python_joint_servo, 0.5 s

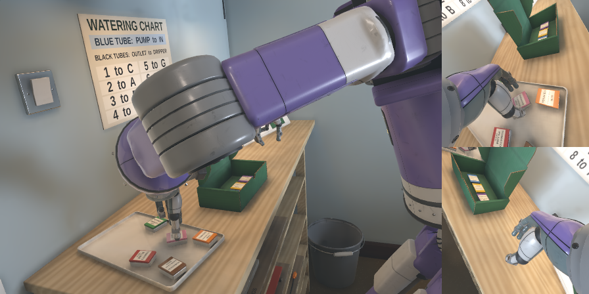R joints 1 67 14 112 76 -60 -18, 390 -377 905, -8 -4 -100, 86 50 -9, 46, tips 15 16 125, 24 77 125, 6 77 125, -10 41 66. L joints 97 55 -104 101 85 -30 -14, 479 158 862, -1 0 -100, -54 84 1, 51, tips 15 -14 124, 24 -80 125, 6 -80 125, -10 -40 66. Torso joints 468. Base. Camera 100 700 1241, 39 -87 -30, -92 -38 -11
right.servo_j([0.015, 1.165, 0.240, 1.951, 1.334, -1.047, -0.313])
right.gripper.move(0.046)
right.move_thumb(0.015, 0.016, 0.125)
right.move_index(0.024, 0.077, 0.125)
right.move_middle(0.006, 0.077, 0.125)
right.move_ring(-0.010, 0.041, 0.066)
left.servo_j([1.692, 0.967, -1.814, 1.761, 1.488, -0.532, -0.243])
left.gripper.move(0.051)
left.move_thumb(0.015, -0.014, 0.124)
left.move_index(0.024, -0.080, 0.125)
left.move_middle(0.006, -0.080, 0.125)
left.move_ring(-0.010, -0.040, 0.066)
torso.move(0.468)
base.move(0.000, 0.000, 0.000)

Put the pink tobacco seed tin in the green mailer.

right.move_index(0.023, 0.077, 0.125)
right.move_middle(0.007, 0.078, 0.126)
left.servo_j([1.645, 0.946, -1.816, 1.716, 1.485, -0.495, -0.272])
left.gripper.move(0.038)
left.move_thumb(0.015, -0.020, 0.124)
left.move_index(0.024, -0.072, 0.125)
left.move_middle(0.006, -0.072, 0.125)
